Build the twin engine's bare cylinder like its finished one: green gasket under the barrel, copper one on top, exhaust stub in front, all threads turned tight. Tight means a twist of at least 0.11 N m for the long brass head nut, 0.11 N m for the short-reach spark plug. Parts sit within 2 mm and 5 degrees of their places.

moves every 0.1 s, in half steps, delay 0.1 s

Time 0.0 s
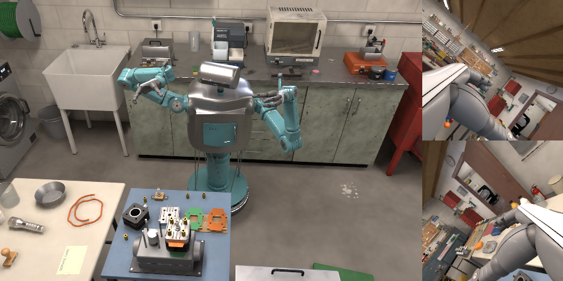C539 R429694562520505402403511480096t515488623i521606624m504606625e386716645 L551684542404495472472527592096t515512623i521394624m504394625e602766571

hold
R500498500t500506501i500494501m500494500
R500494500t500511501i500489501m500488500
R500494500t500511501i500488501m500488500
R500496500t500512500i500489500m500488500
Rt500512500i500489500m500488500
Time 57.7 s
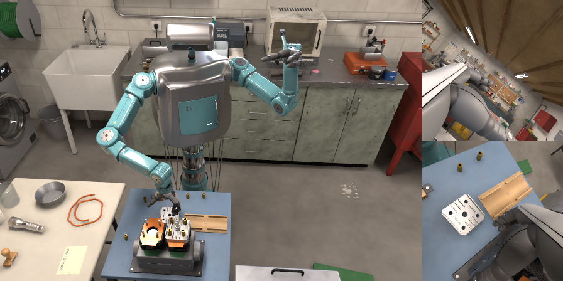C539 R446783477448585497585552504096t515488623i521606624m504606625e392718513 L554623502420495440441527577096t515512623i521394624m504394625e584704565

R503516516499560480500
R503516516495560480500
R501516518493560480500
R501518520491560479500
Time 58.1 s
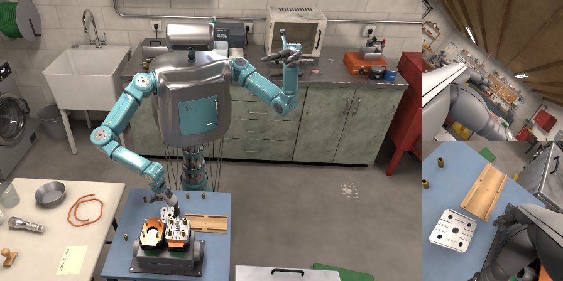C539 R447786481464592514585539465096t515488623i521606624m504607625e384720519 L554623502420495440441527577096t515512623i521394624m504394625e584704565

R501518522491560481500
R503518522489560483500
R502518524487562485500
R502520526485562485500
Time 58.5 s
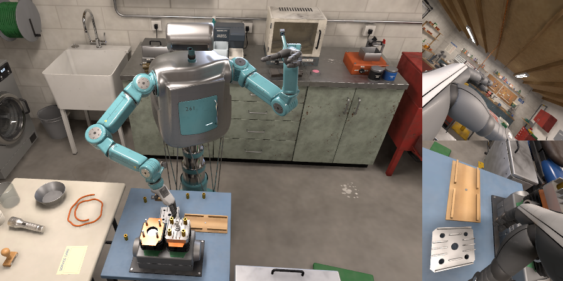C539 R448790486483597518565524428096t515488623i521606624m504607625e377723526 L554623502420495440441527577096t515512623i521394624m504394625e584704565

R502522526483560487500
R504522528481560491500
R506524528480560493500e508542531
R506530524482558493500e518548529
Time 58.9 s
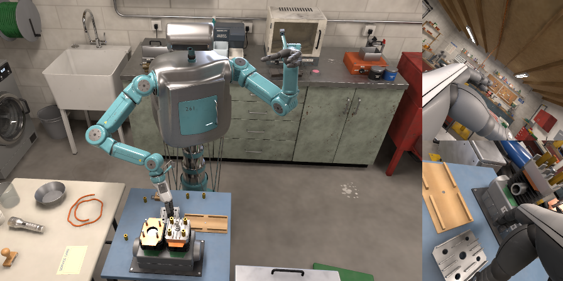C539 R450795492497600509529509405096t515488623i521606624m504607625e375730534 L554623502420495440441527577096t515512623i521394624m504394625e584704565

R505536520482552495500e526552530
R503536512488536499500
R500532504494518500500
R498522500498506500500
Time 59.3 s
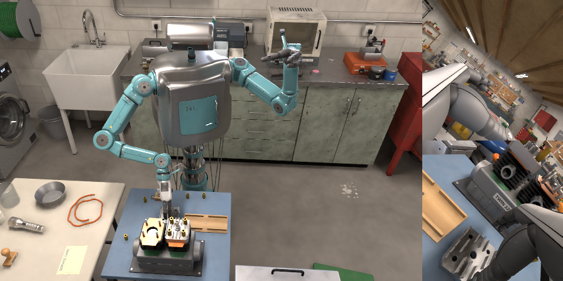C539 R450802494501600500503500400096t515488623i521606624m504607625e380738539 L554623502420495440441527577096t515512623i521394624m504394625e584704565

R500508500
hold
hold
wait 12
R502518500500500502500
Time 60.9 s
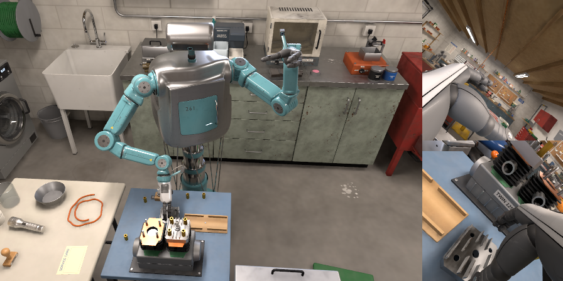C539 R450803494501600500502500400096t515488623i521606624m504607625e380739539 L554623502420495440441527577096t515512623i521394624m504394625e584704565

R502536500
R502544500
R502542500
R502536500
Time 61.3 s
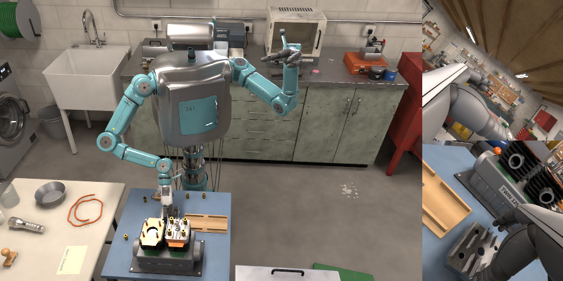C539 R451811494500600500502500400096t515488623i521606624m504607625e383742540 L554623502420495440441527577096t515512623i521394624m504394625e584704565

R502530500
R500518500
hold
hold
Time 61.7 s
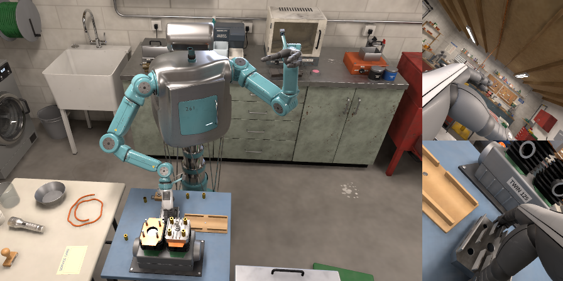C539 R451816494500600500502500400096t515488623i521606624m504607625e384743541 L554623502420495440441527577096t515512623i521394624m504394625e584704565

Rt500510502i500495502m500497500
Rt500512502m500495500
hold
Rt500502501i500496501m500495500
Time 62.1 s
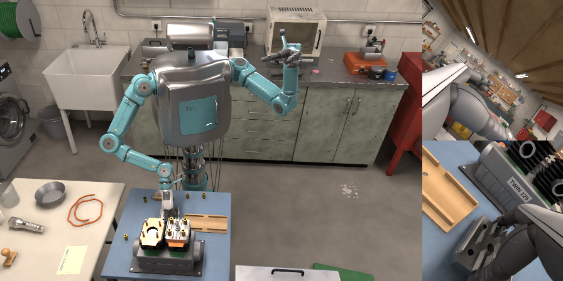C539 R451816494500600500502500400095t515495624i521605624m504602625e384743541 L554623502420495440441527577096t515512623i521394624m504394625e584704565

Rm500495500
Rt500512502i500493502m500498500
Rt501532501i500484504m500493501
Rt502547497i499473504m500487501
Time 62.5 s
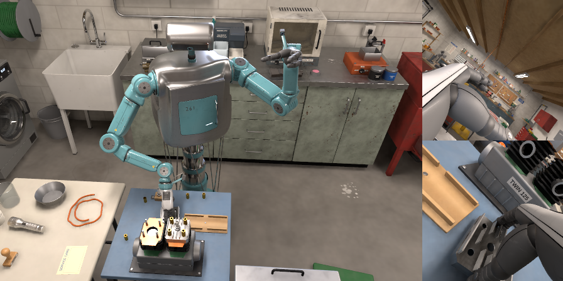C539 R451816494500600500502500400092t515496624i521603625m504602625e384743541 L554623502420495440441527577096t515512623i521394624m504394625e584704565

Rt503549494i499468503m500483500
hold
hold
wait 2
R500480500
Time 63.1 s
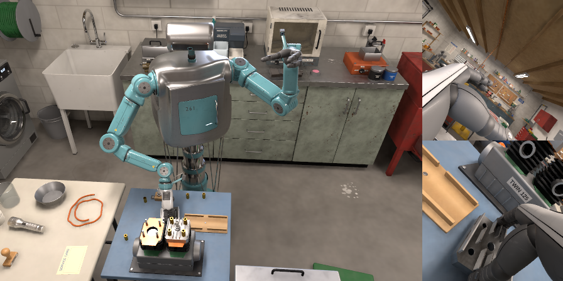C539 R451816494500600500502500400089t515498624i521601626m504601625e384744541 L554623502420495440441527577096t515512623i521394624m504394625e584704565

R500458498
R499430484e484474477
R496412476500502502500e484468471
R494400464e484464469
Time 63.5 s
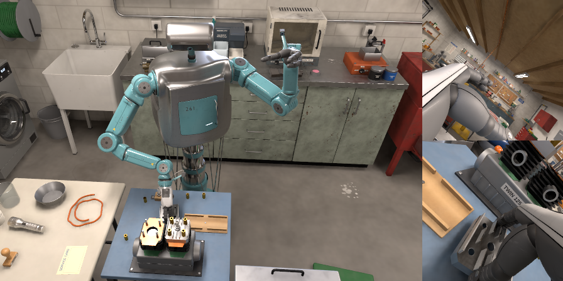C539 R450806492500600500502500400089t515498624i521601625m504601625e381739538 L554623502420495440441527576096t515512623i521394624m504394625e584704565

R493396457500504500500e488462467
R491394453e490460465
R491394453500504500500e494460466
R493394451e498462466
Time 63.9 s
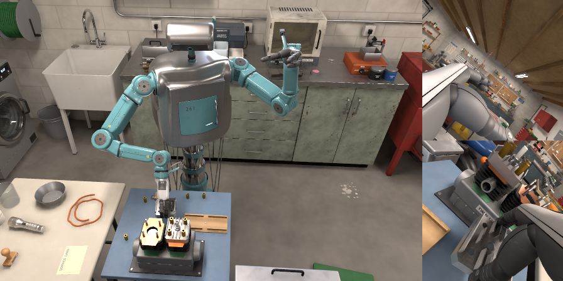C539 R449785483500600500500500400089t515498624i521601625m504602625e379731531 L554623502420495440441527577096t515512623i521394624m504394625e584704565

R491396449498504500500e502464466
R490406439e506466466
R487418427500504500500e512468467
R484438411500504500500e518472469
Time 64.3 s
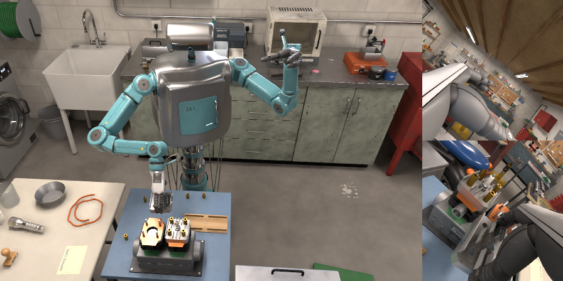C539 R447764472500600500497500400089t515498624i521601625m504602625e380724524 L554623502420495440441527577096t515512623i521394624m504394625e584704565

R483460401e524480470
R483480399498502500500e530486472
R482494407e532492476
R486508433498502500500e525498484
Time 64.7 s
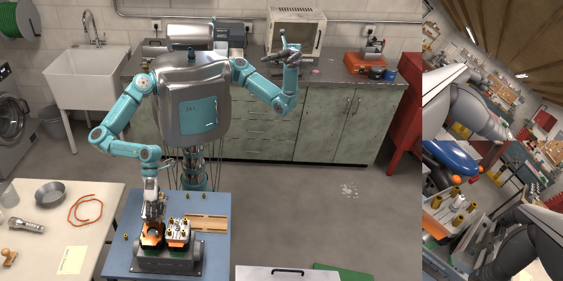C539 R443757451500600500495500400089t515498624i521601625m504602625e386721518 L554623502420495440441526577096t515512623i521394624m504394625e584704565

R493520461e517504493
R499516486e508504499
Re502500498
hold
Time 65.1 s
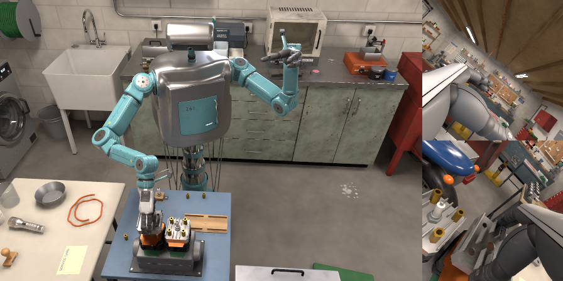C539 R441761444500600500494500400089t515498624i521601625m504602625e388721517 L554623502420495440441527577096t515512623i521394624m504394625e584704565

R500498500
hold
R500500502500506502500i499471503m500482500
R500502502500510502500
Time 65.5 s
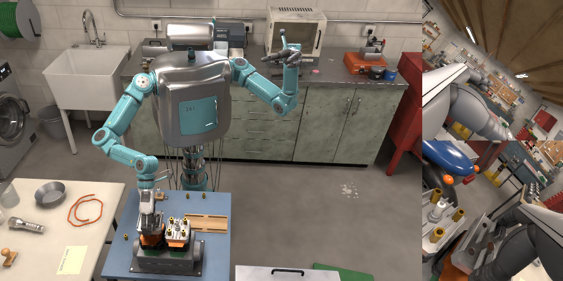C539 R441761444499600500493500400089t515498624i521601625m504602625e388721517 L554623502420495440441527577096t515512623i521394624m504394625e584704565

R500506500500508500500
R500510502500506500500
R500512502
R500512502
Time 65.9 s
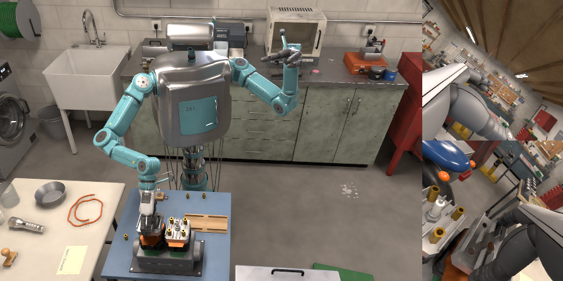C539 R441763444499600500488500401089t515498624i521601625m504602625e390723517 L554623502420495440441527577096t515512623i521394624m504394625e584704565

R500506500
hold
hold
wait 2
R500512500
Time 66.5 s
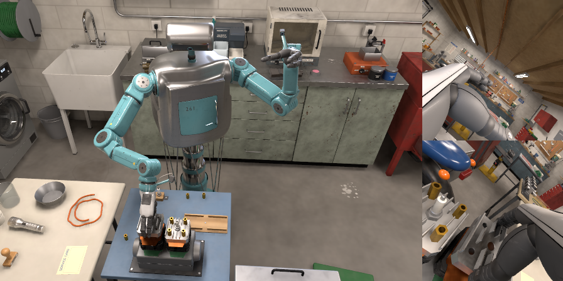C539 R441765444499600500488500401089t515498624i521601625m504602625e390723517 L554623502420495440441527577096t515512623i521394624m504394625e584704565

R500528500
R500530502
R500522502
R502516500
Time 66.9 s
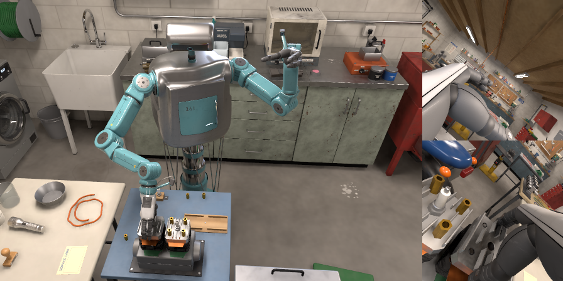C539 R441770444499600500488500401089t515498624i521602625m504602625e390725519 L554623502420495440441526577096t515512623i521394624m504394625e584704565

R502514500
hold
Rt503547494m499481500
Rt503545492i499470500m500484499
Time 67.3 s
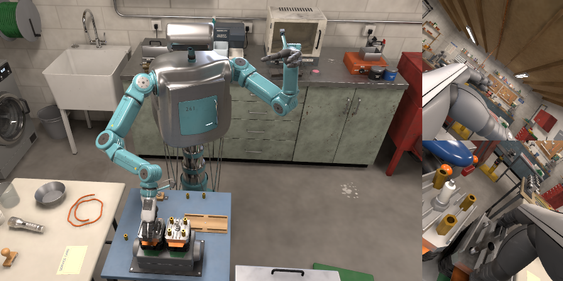C539 R441772444499600500488499401082t515502625i521598626m504599626e391726519 L554623502420495440441527576096t515512623i521394624m504394625e584704565

hold
R500498500t503548491i500468500m500479499
Rt504553487i500462496m500475498
hold
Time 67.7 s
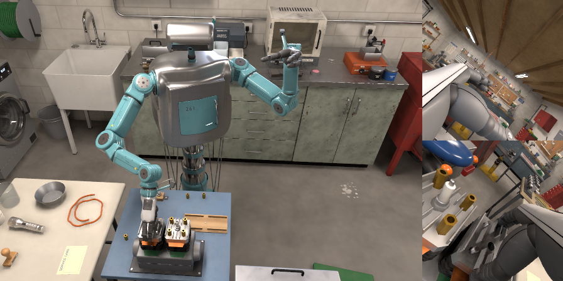C539 R441772444499600500488500401081t515502624i521597626m504598625e391726519 L554623502420495440441527577096t515512623i521394624m504394625e584704565

hold
R500496500
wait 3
Rt503553488i499466498m501479498
R500500500t501526499i499483501m500489500
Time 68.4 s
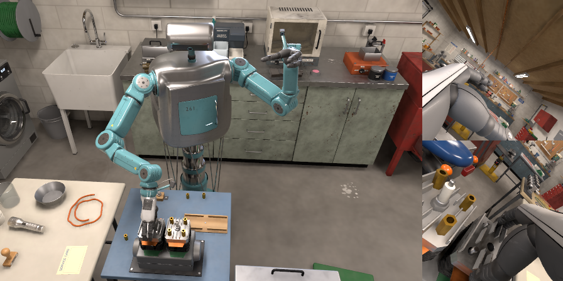C539 R441772444499600500488500401082t515501624i522597625m504598625e391726519 L554623502420495440441527577096t515512623i521394624m504394625e584704565

Rt500501500i500499500m500499500
Rt500499500i500501500m500501500
Rt500499499i500501500m500501500
Rt500499499i500501500m500502500
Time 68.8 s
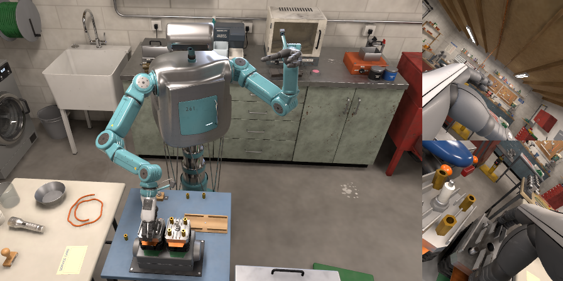C539 R441772444499600500488499401087t515498624i522599624m504600625e391726519 L554623502420495440441527577096t515512623i521394624m504394625e584704565

Rt500498500i500502501m500503501
Rt501494500i500506500m500506500
Rt501488498i500506499
hold
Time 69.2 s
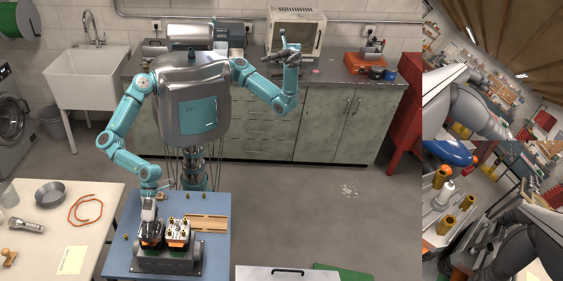C539 R441772444499600500488499401096t515491623i522607624m504606625e391726519 L554623502420495440441527577096t515512623i521394624m504394625e584704565

Rt500495500i499500500
Rt499500501
hold
Rt500502501
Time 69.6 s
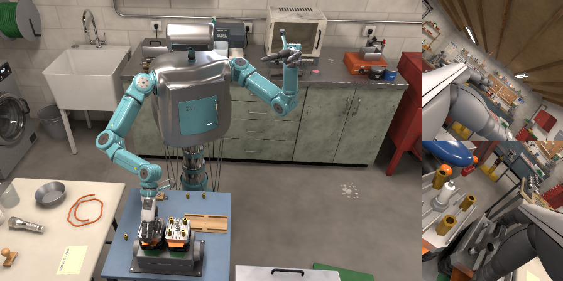C539 R441772444499600500488500401096t515487623i521607624m504607625e391726519 L554623502420495440441527577096t515512623i521394624m504394625e584704565

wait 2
R500498500i501499500
R500486502
R500470502i501499500
R500456500
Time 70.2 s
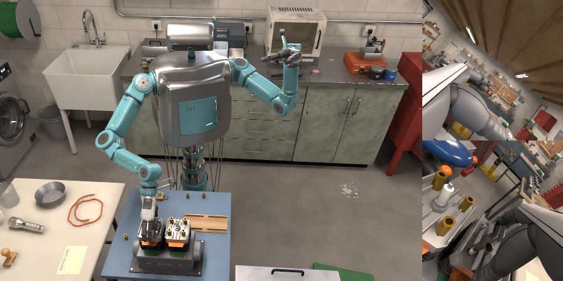C539 R441769444499600500488499401096t515487623i521606624m504607625e390725518 L554623502420495440441527577096t515512623i521394624m504394625e584704565

R500448500
R500454500
R500466500
R500482500
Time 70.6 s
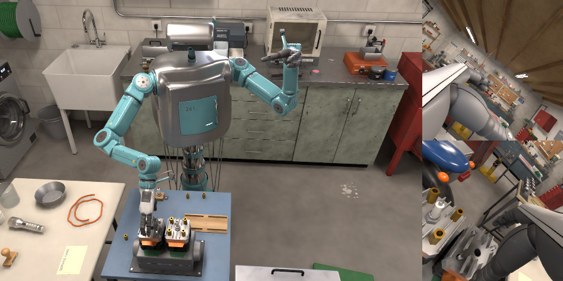C539 R441760444499600500488499401096t515487623i522606624m504607625e390722517 L554623502420495440441527577096t515512623i521394624m504394625e584704565

hold
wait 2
Ri499500500m500499500
Ri498500500m500485500
Ri496500500m501453485
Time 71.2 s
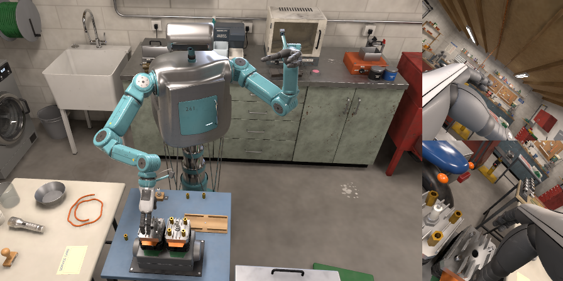C539 R441759444499600500488500401096t515487623i521606624m504602625e390722517 L554623502420495440441527577096t515512623i521394624m504394625e584704565

Ri495500500m501445465
Rm502460454
Rm501484466
hold
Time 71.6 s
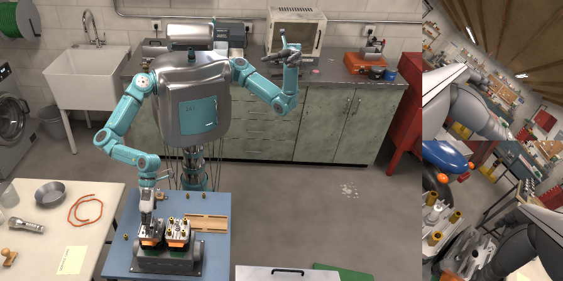C539 R441759444499600500488500401074t515487623i516606624m506545580e390722517 L554623502420495440441527577096t515512623i521394624m504394625e584704565

Rm500499494
hold
R496494502t500506502i499495502
R494484504t500511502i499489502
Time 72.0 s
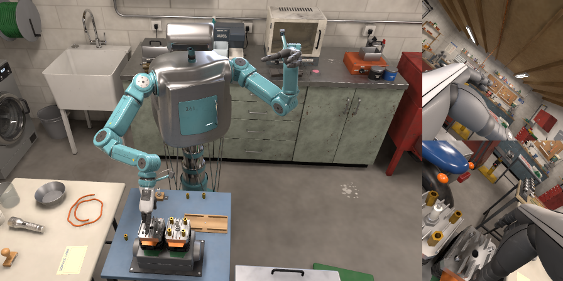C539 R441759444499600500488500401071t515489623i515605624m506544574e390722517 L554623502420495440441527577096t515512623i521394624m504394625e584704565

R483484507t500512501i500489501
R471490514500502500500t500511500i500488500
R456504523t500509500i500489500
R450516527500504500500t500511500i500488500
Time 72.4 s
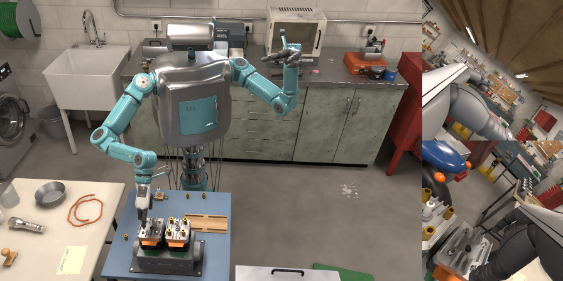C539 R435757447499600499487499401048t515503625i515588625m506544574e384720519 L554623502420495440441527577096t515512623i521394624m504394625e584704565

R448530527500506500500t500511500i500488500
R450546527502506498500t500510500i500489500
R452556525502506500500t500509500i500488500
R454560523500506500500t500509500i500495500e464496530
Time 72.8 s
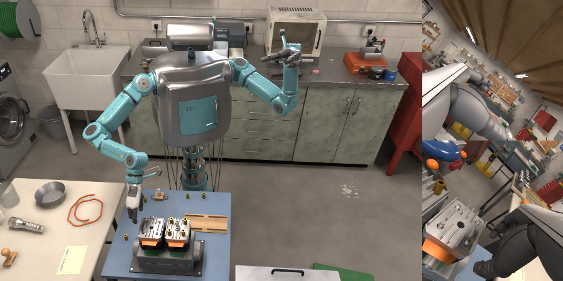C539 R425766453499600500483500401028t515516625i515573626m506544574e375720527 L554623502420495440441527577096t515512623i521394624m504394625e584704565

R456562523500506500500t500509500i500495500
R458564523500508500500t500503499i500493499
R458566521500508498500t501515496i502480495m500500498
R458564521500508498500t500503499i500497499m500500501
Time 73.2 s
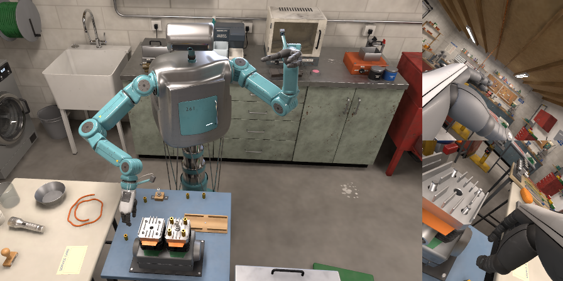C539 R416779458500600500478500402012t516526624i516562624m506544573e369720533 L554623502420495440441527577096t515512623i521394624m504394625e584704565

R458562521500506500500t501513497i501492497m500500499
R460562521500506500500t499495502i498510503m500500501
R465560520500506500500i499509502
R469554516
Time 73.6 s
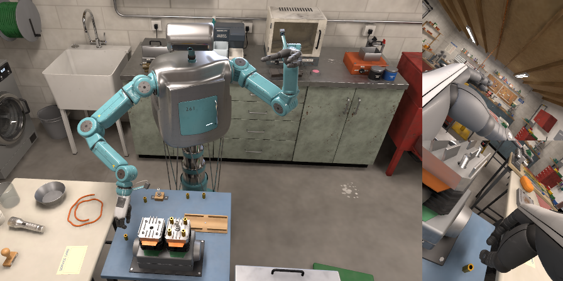C539 R408792462500600500473500404012t515528624i515565625m506544574e366722537 L554623502420495440441527577096t515512623i521394624m504394625e584704565

R477548510500502500500i500503500
R485542507500502500500
R496536504500502500500
R500528502
